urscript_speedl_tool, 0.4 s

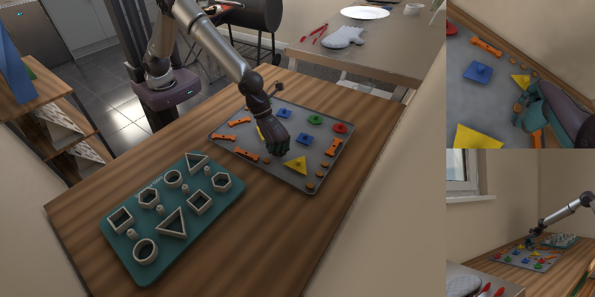R 140 542 501, 0 100 1, 61 0 -79, 18, tips 15 24 124, 15 69 125, 6 43 74, -10 40 66, -22 39 60. Base. Camera 564, -5 72 69, 100 7 0

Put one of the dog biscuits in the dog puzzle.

speedl(in_tool([-0.001, 0.000, 0.010, 0.00, 0.00, 0.00]), a=5)
rq_move(207)
set_thumb([0.000, 0.000, 0.000])
set_index([0.000, 0.000, 0.000])
set_middle([0.000, 0.000, 0.000])
set_ring([0.000, 0.000, 0.000])
set_little([0.000, 0.000, 0.000])
set_base([0.000, 0.000, 0.000])
